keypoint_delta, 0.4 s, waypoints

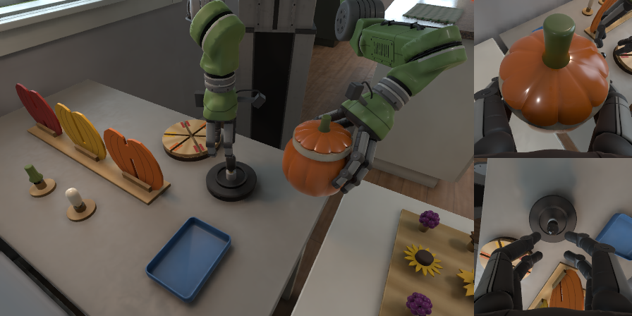R -34 402 504, 0 100 0, -9 0 -100, 36, tips 18 -26 147, 18 26 146, -18 26 146, -18 -26 146. L 162 356 400, -65 72 -24, -34 0 94, 122, tips 19 69 148, 18 -69 146, -18 -67 147, -18 67 147. Base. Camera 528, 0 66 75, 100 0 0

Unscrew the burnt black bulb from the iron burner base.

R500528500500500504499500495t500499500i500500500m500500500r500500500 L500499500506499487496499514t499477505i501545503m501541503r501458502 B500500500
